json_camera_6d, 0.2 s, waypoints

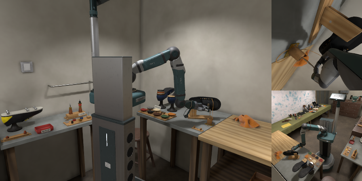R 552 148 1259, 85 26 -46, 49 -10 86, 0, tips 18 39 106, 19 51 108, 7 45 63. Base. Camera 495, 0 -98 -19
{"arm": {"position": [0.552, 0.148, 1.259], "rotation": [-0.180, 0.960, 0.215, 0.494, -0.101, 0.864], "gripper": 0.000, "thumb": [0.018, 0.039, 0.106], "index": [0.019, 0.051, 0.108], "middle": [0.007, 0.045, 0.063]}, "base": [0.000, 0.000, 0.000]}

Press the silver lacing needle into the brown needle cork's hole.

{"arm": {"position": [0.552, 0.157, 1.261], "rotation": [-0.181, 0.960, 0.215, 0.491, -0.101, 0.865], "gripper": 0.000, "thumb": [0.019, 0.051, 0.099], "index": [0.022, 0.039, 0.100], "middle": [0.007, 0.045, 0.063]}, "base": [0.000, 0.000, 0.000]}
